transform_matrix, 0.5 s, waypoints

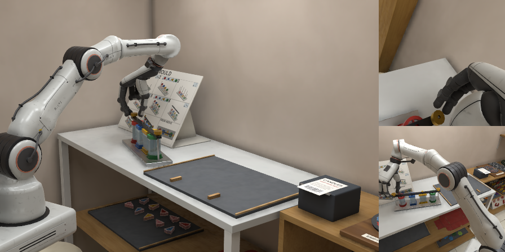R 705 62 927, 0 0 -100, -9 100 0, 34, tips 21 39 176, 33 94 178, 9 94 177, -14 57 94, -30 55 85. Base. Camera -880 -1125 1350, 84 49 -24, 51 -86 0
matrix: -0.996 -0.092 0.000 0.705 -0.092 0.996 0.000 0.062 0.000 0.000 -1.000 0.927; gripper: 0.034; thumb: 0.021 0.039 0.176; index: 0.033 0.094 0.178; middle: 0.009 0.094 0.177; ring: -0.014 0.057 0.094; little: -0.030 0.055 0.085
base: 0.000 0.000 0.000

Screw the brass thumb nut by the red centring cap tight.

matrix: -0.997 0.073 -0.004 0.705 0.073 0.997 0.000 0.062 0.004 -0.001 -1.000 0.927; gripper: 0.006; thumb: 0.022 0.050 0.175; index: 0.033 0.088 0.177; middle: 0.009 0.088 0.176; ring: -0.014 0.057 0.091; little: -0.030 0.056 0.083
